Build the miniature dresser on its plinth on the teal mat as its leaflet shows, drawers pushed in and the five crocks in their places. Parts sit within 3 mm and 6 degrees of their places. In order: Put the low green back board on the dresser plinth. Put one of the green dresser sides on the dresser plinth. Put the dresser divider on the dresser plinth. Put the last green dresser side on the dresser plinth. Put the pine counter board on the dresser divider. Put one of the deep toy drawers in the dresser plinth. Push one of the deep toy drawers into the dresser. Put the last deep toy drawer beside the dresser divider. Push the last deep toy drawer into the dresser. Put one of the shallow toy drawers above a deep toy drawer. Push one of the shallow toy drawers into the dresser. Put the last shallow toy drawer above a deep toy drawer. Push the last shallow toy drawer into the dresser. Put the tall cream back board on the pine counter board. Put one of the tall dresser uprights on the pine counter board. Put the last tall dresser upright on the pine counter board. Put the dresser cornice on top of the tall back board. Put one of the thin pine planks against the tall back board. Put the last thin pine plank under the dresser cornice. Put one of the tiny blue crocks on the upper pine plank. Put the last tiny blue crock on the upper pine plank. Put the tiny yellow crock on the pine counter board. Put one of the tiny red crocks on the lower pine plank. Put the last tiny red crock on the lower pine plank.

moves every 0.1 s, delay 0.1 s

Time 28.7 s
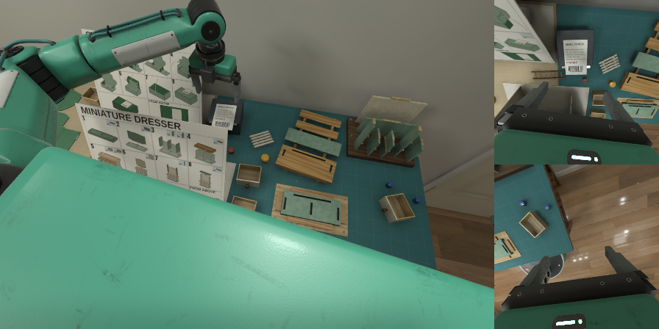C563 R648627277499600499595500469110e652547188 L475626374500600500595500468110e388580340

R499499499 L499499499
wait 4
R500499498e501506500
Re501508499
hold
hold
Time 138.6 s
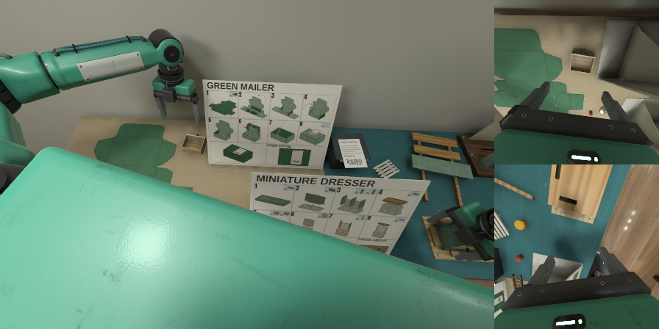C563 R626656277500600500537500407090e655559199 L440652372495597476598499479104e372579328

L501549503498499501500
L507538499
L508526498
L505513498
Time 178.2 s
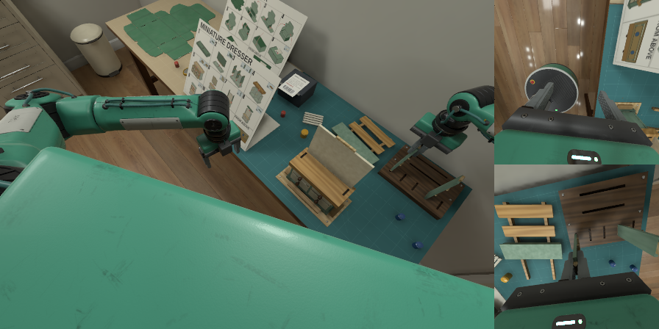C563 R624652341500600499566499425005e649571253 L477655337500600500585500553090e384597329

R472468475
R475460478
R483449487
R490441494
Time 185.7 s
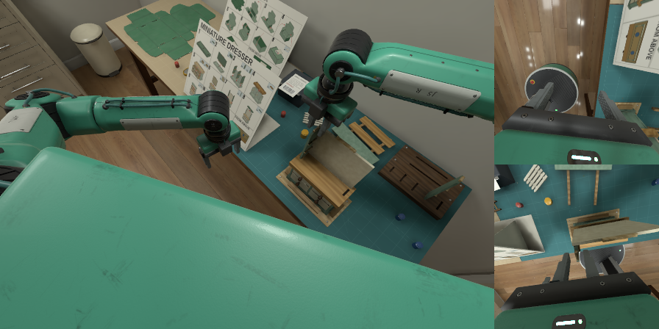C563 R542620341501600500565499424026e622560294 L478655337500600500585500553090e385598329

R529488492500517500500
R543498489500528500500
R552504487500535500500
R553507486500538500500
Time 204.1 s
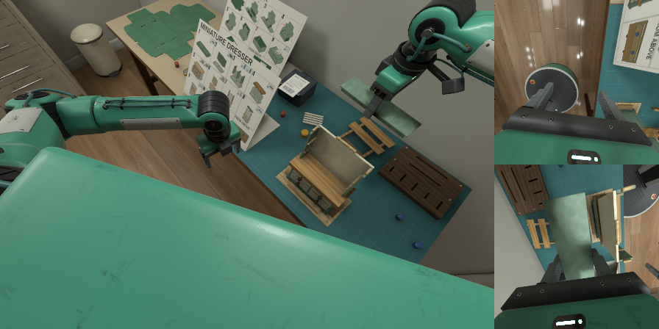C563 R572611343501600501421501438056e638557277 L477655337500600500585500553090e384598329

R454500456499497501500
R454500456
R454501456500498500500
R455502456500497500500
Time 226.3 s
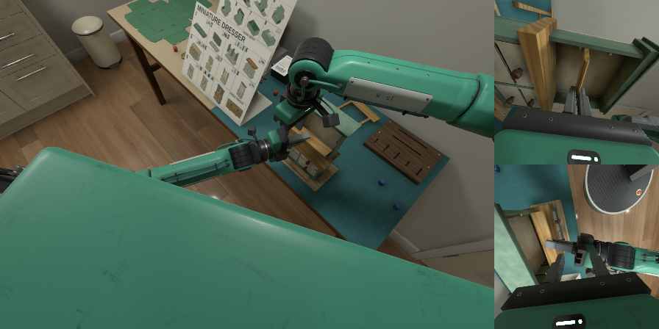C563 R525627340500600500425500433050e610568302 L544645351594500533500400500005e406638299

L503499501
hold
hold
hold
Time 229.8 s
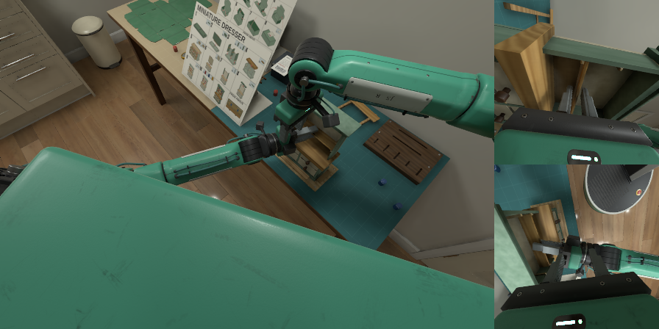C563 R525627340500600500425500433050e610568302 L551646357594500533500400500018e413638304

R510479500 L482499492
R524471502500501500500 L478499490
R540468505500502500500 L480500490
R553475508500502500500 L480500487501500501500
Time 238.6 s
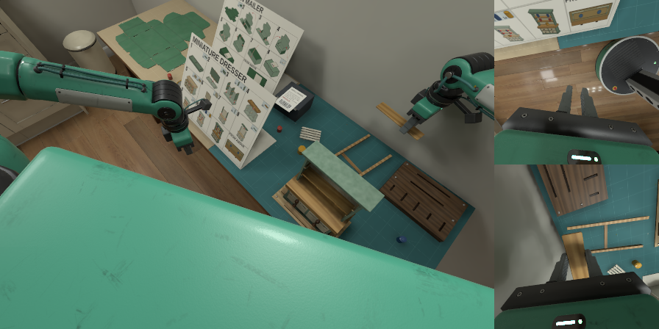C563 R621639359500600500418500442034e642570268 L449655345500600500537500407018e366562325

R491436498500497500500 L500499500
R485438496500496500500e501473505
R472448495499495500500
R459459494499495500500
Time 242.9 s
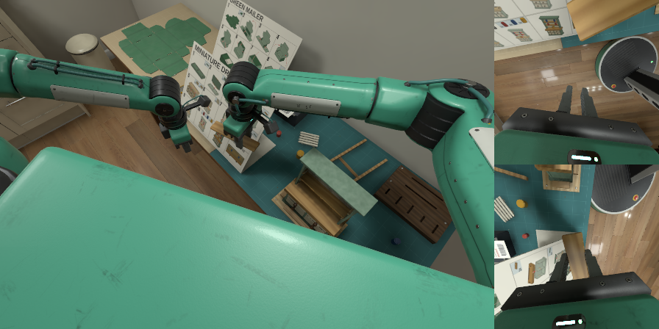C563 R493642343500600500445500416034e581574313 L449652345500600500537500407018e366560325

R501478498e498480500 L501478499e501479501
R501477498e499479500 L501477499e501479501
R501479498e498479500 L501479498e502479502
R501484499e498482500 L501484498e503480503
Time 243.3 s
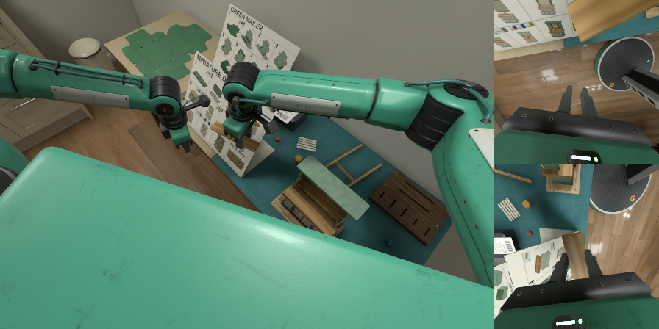C563 R493642343500600500445500416034e581574313 L449652345500600500537500407018e366560325

R500492499 L500491499
L500497499
hold
R501497499
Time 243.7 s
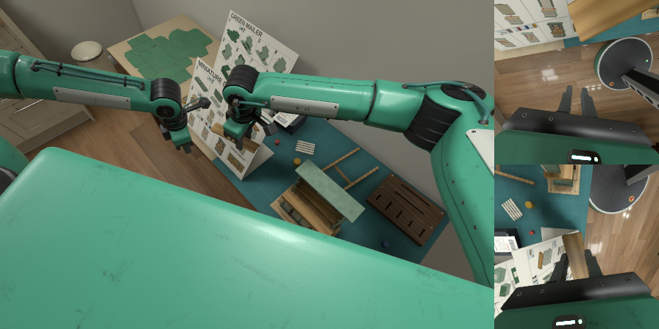C563 R493644343500600500445500416034e581576313 L449654345500600500537500407018e366561325

hold
hold
B496497497
B488491490
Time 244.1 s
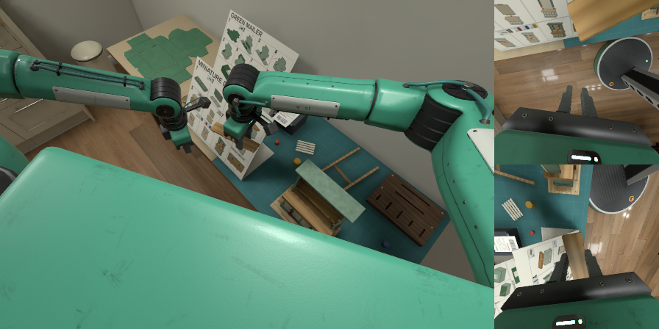C563 R493643343500600500445500416034e581576312 L449653345500600500537500407018e367561325

B478484482
B467477474
B459471468
B454467463
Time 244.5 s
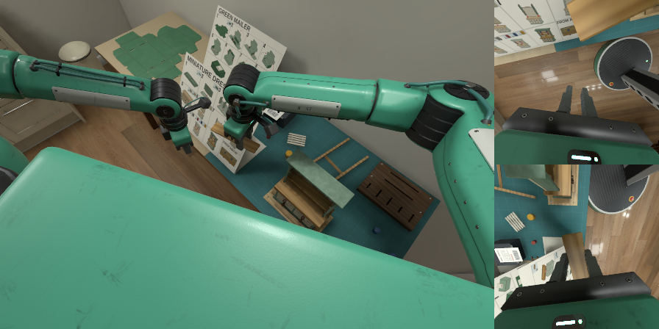C563 R494643342500600500445500416034e585575307 L450653344500600500537500407018e369561322

B451465461
B450465461
B453467463
B458471466
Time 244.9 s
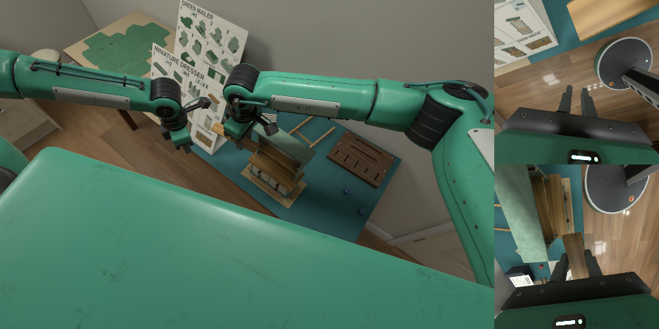C563 R493643343500600500445500416034e582576309 L449653345500600500537500407018e368561324

B465476472
B475482479
B486489488
hold
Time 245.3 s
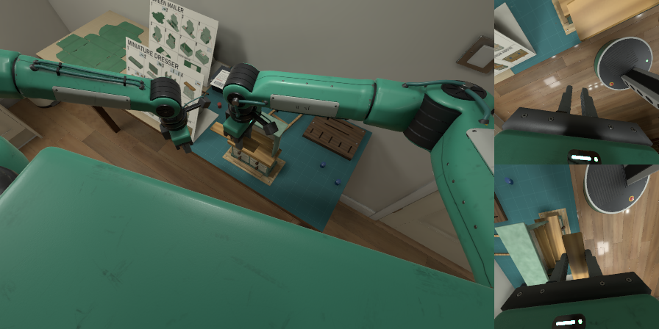C562 R493643344499600501445500416034e580576315 L449653346500600500537500407018e365561327

hold
hold
hold
hold
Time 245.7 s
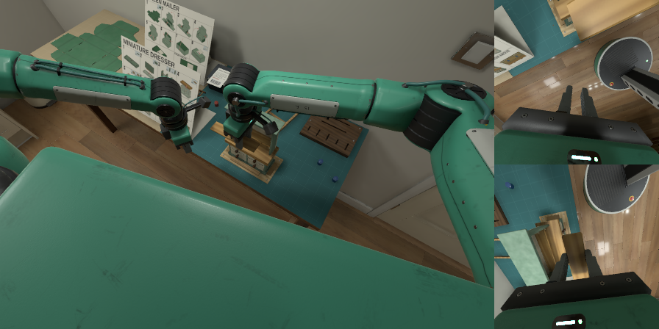C563 R493644343500600500445500416034e581576312 L449654345500600500537500407018e366561324

hold
hold
hold
hold
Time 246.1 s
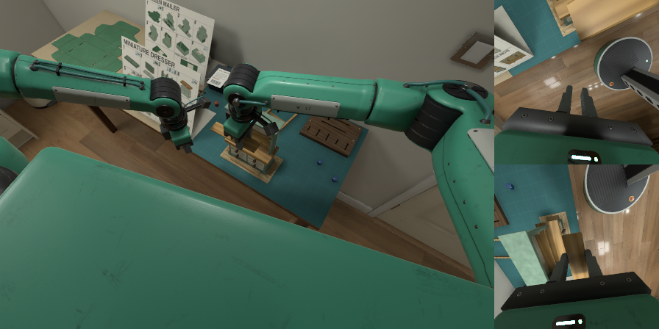C563 R493643343500600500445500416034e581576313 L449653345500600500537500407018e366561325

hold
R500507497 L506500497505503497510
R500517496 L513502496511508494500
R500526496 L518504497518512491500
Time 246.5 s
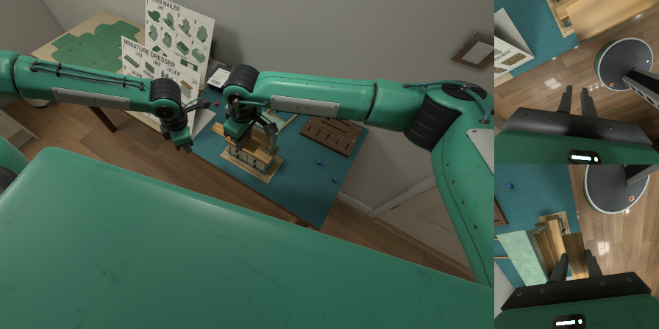C563 R493646343500600500445500416034e580578312 L451654345504600505534504406028e365562324

R499531497 L521504498523515489500
R499526498 L521503497527517489500
R500518498 L521502497529517490500
R501509499 L521501497530516491500
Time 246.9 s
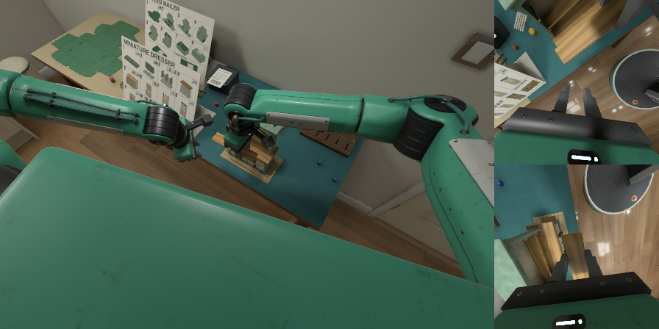C563 R493658342500600500445500416034e579584311 L460656344523590537515534407028e363568320

L521500497531515492500
L520499497533514494500e505526498
L519498496535513495500e510530500
L520498495536511496500e515535502
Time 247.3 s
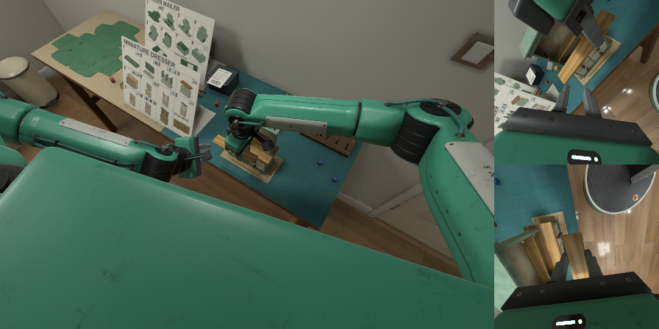C563 R493659343500600500445500416034e579584311 L468656344543562566502573431028e365579319

L520498494536509497500e521538504
L521498493535507498500e525539505
L520498492532504499500e527538504
L517498492525502499500e524531503
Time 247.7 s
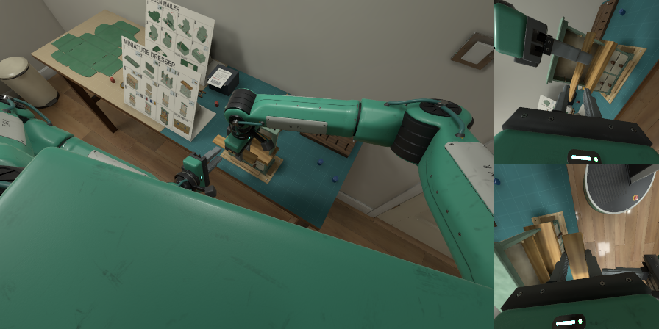C563 R493659342500600500445500416034e579584311 L477656341554520582499597477028e375596320

L513499493518501499500e518522502
L507500495510501499500e511512501
L502499498
hold
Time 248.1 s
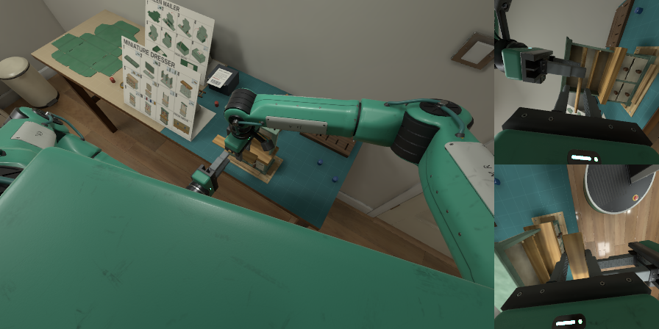C563 R493659342500600500445500416034e578584311 L481656339555500583500600500028e380602321

hold
hold
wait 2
R501500498
hold
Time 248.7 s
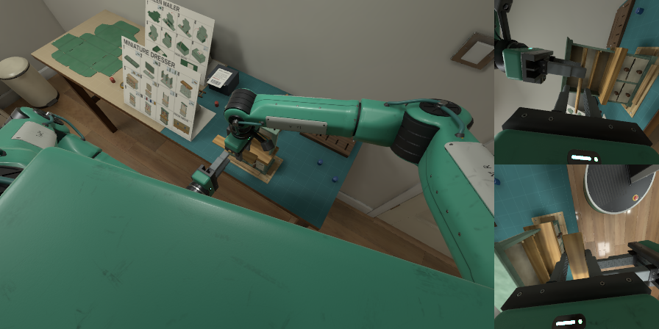C563 R493660342500600500445500416034e578584311 L481655339555500583500600500028e380602321

hold
hold
L504503503
L507507508499500499500
L509505511
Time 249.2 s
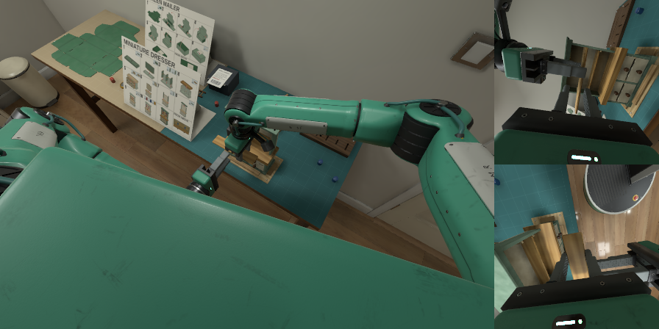C563 R493660342500600500445500416034e579584311 L482657341555500583501600500028e381603322

L510502512
L510500512
L508499510
L504499505500500500500
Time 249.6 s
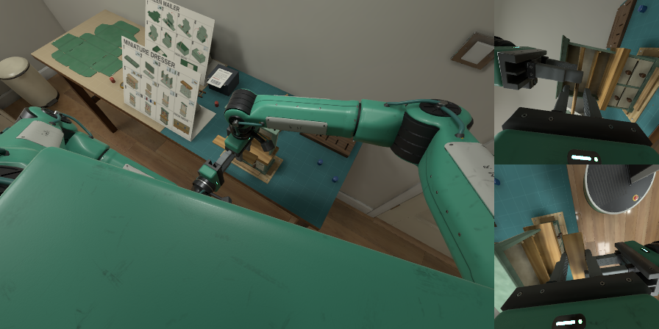C563 R493660342500600500445500416034e578584311 L486658346555500583501600499028e384604323

L502499501
hold
hold
L500499498500500500472
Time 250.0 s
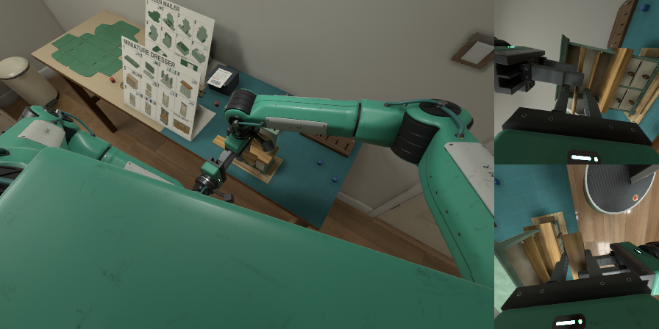C563 R493660342500600500445500416034e578584311 L487658348555500583502600499028e384604323

hold
hold
hold
hold
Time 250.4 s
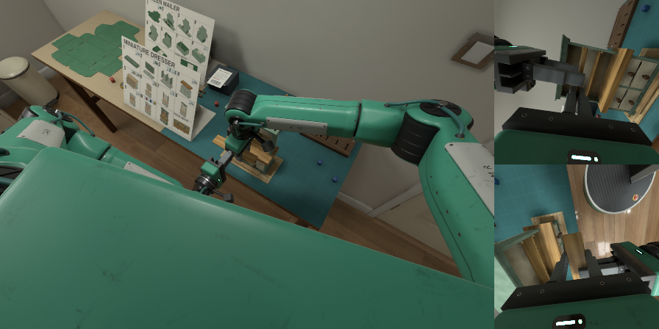C563 R493660342499600500445500416034e579584311 L487658347555500583502600499005e384604323

hold
R501498499500499499516
hold
L501499499
hold
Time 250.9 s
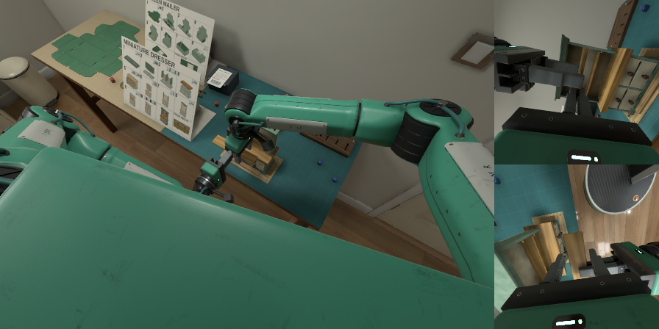C563 R493660342500600500446500416050e578584311 L487658347555500583502600499005e384604323

R500494498
R500485498500501501500
R499476499
R497469501
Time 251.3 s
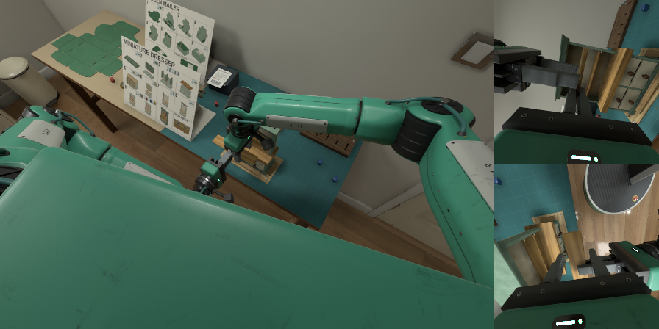C563 R493656342499600500445500416050e579581311 L487658347555500583502600499005e384604323

R491468505
R482473510
R479479512
R483486510
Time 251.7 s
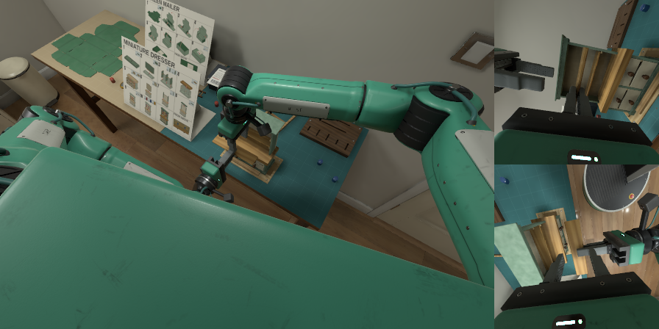C563 R487643346499600500445500416050e573575314 L487658348555500583502600499005e384604323

R490491506
R497496502
hold
R501499498
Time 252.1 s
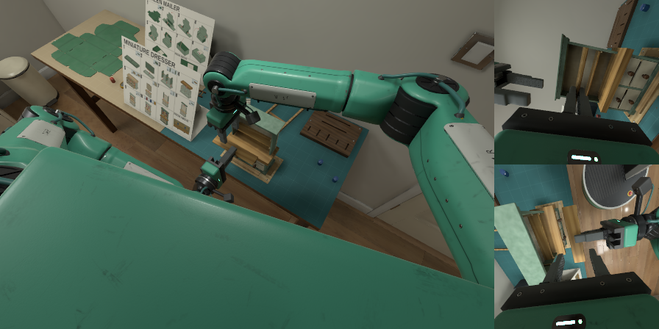C563 R483640349499600500445500416050e570574315 L487658347555500583502600499005e384604323

hold
hold
L506498507e506498506
L511498515501500501500e510498510
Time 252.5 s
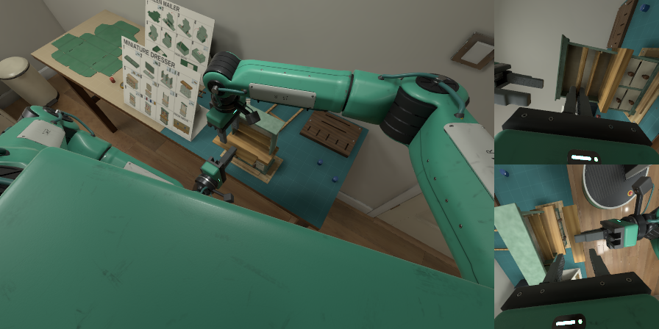C563 R483640349499600500445500416050e570574315 L487658348555500583502600499005e385604324

L514498519
L515498519
L513498518
L511499515
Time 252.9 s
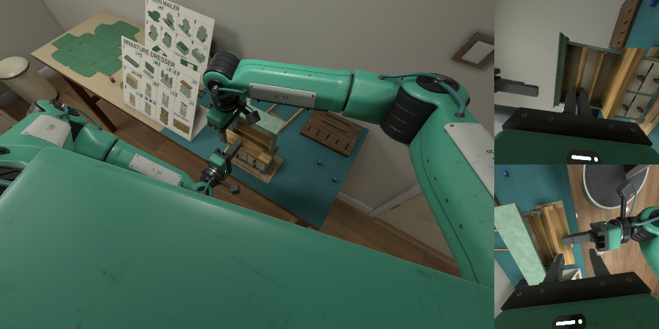C563 R483640348499600500445500416050e570574315 L493657357555500583501600500005e389603327

L510499513
L509499510e509499506
L505499506e507499505
L502499501
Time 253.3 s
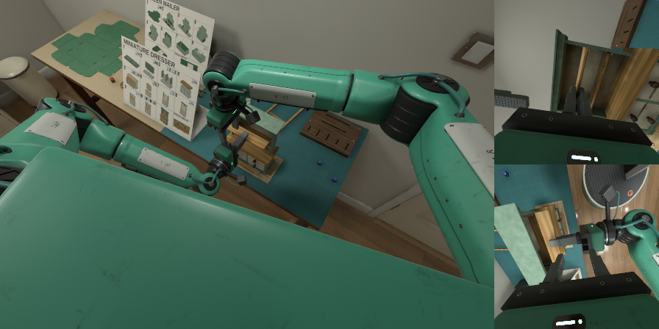C563 R483640348499600500445500416050e570574315 L497657362555500583501600500005e392603330

hold
hold
hold
hold
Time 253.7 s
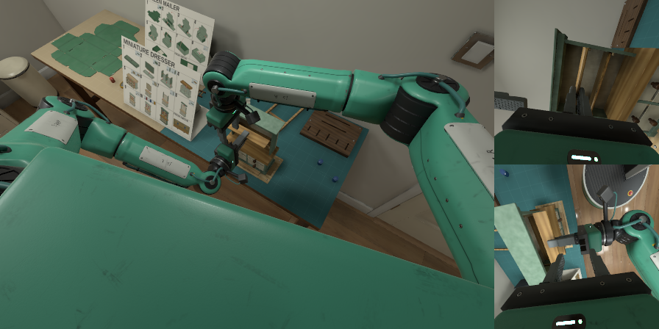C563 R483640348499600500445500416050e570574315 L497657363555500583501600499005e392603330

L501499499501500500500
L502499500
L502499501
L502499501
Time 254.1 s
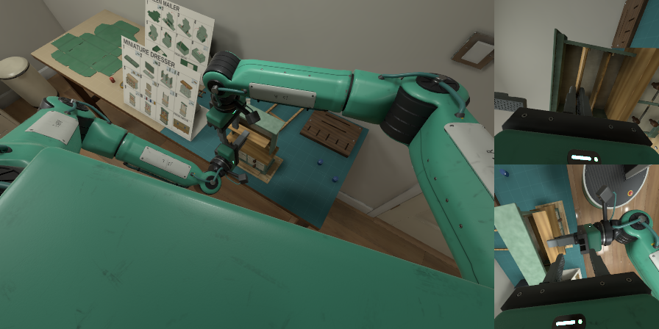C563 R483640348499600500445500416050e570574315 L497657363555499583501600500005e392603330

L503499502
L503499502
L503499502
L502499502
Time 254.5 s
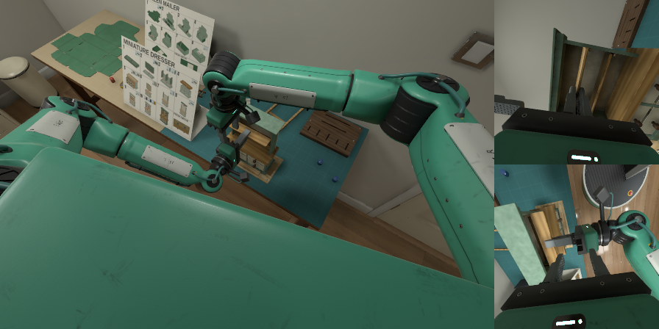C563 R483640348499600500445500416050e570574315 L498657364555499583501600500005e393603330

L502499502
hold
hold
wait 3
L502499500
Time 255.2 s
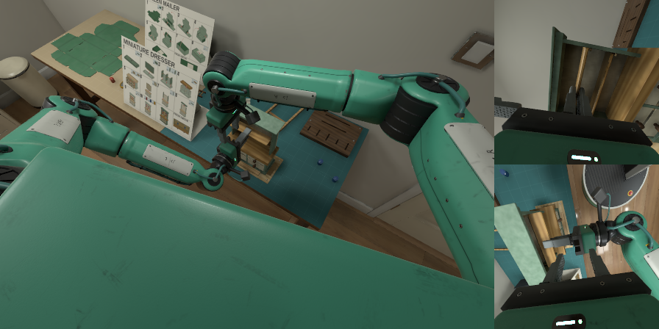C563 R483640348499600500445500416050e570574315 L499657365555499583501600500005e393603330

L503499502
L504498503
L504498504
L504499504
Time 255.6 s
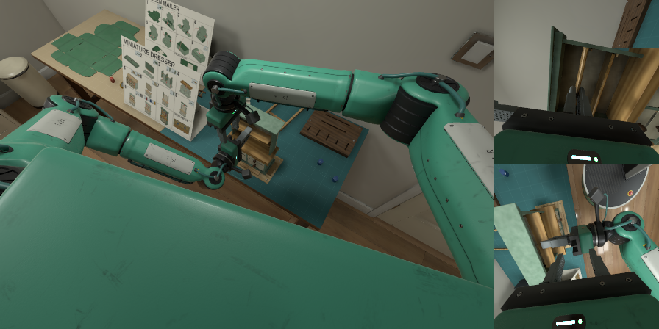C563 R483640348499600500445500416050e570574315 L500657367555499583501600500005e394603331

L504499503
L504498503
L504498503
L504499503
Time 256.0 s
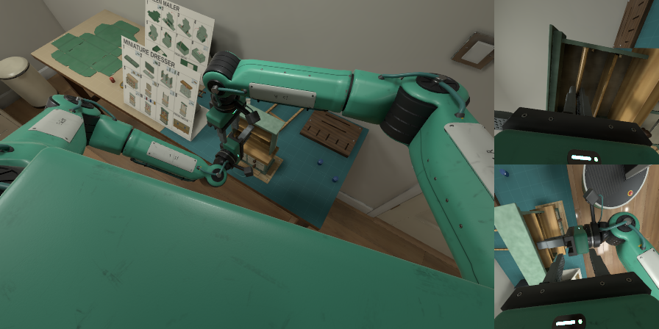C563 R483640348499600500445500416050e570574315 L501657369555499583501600500005e396603332

L503500504
L503500504
L503499503e506498504
L502500501
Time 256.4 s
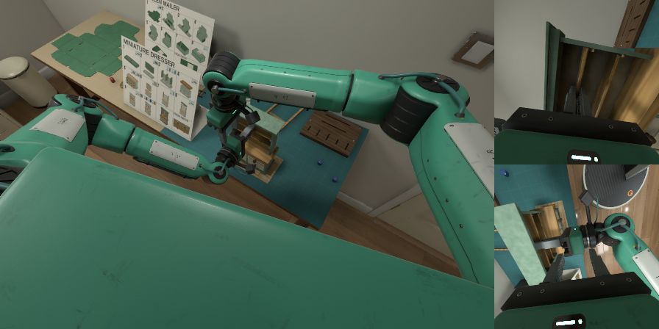C563 R483640348499600500445500416050e570574315 L503658371555499583501600500005e397603332

hold
L501501498
L501501499
L501501499
